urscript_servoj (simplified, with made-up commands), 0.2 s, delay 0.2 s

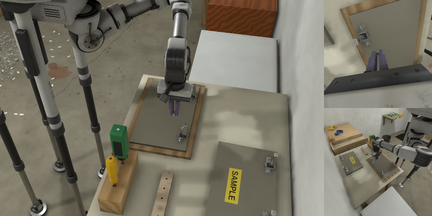R joints -41 107 90 126 76 81 6, 598 -149 88, 0 0 -100, -100 -1 0, 8. Torso joints 639. Base. Camera 757 -1049 999, -16 70 -70, 98 22 0
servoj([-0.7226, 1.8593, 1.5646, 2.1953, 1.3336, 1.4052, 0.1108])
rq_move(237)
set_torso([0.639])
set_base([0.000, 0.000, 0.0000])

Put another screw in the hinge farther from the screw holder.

servoj([-1.0452, 1.8397, 1.5342, 2.2936, 1.3437, 1.4222, 0.3283])
rq_move(255)
